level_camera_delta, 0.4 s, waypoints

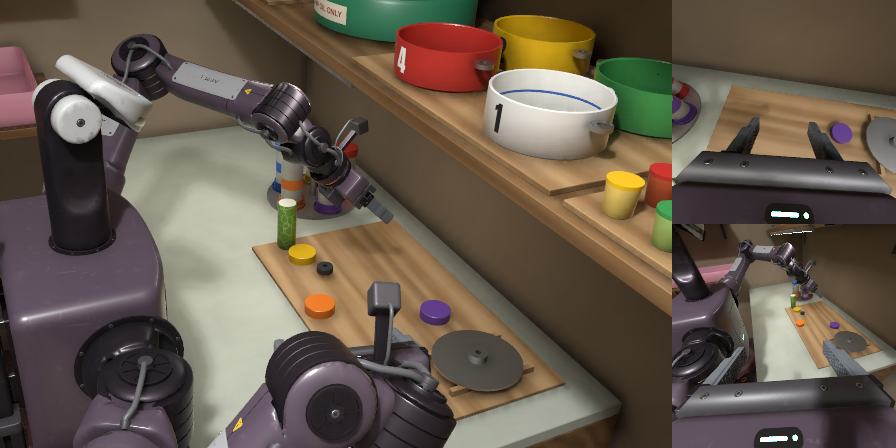R 30 500 620, -21 36 91, 98 0 22, 110. L 105 665 1229, 61 71 35, 50 0 -87, 69. Base. Camera 827, 3 50 87, 100 -5 0

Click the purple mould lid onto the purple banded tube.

R500500500 L598581400500523499500 B500500500
